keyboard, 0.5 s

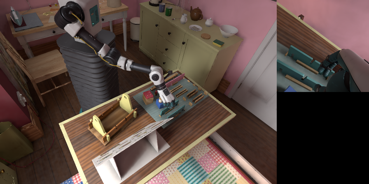R 216 859 679, 8 99 6, 61 0 -79, 25, tips 15 26 124, 23 67 125, 6 67 125, -10 40 66, -22 39 59. Base. Camera 966, 2 74 67, 100 -3 0

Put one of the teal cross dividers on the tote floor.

> f38 s1
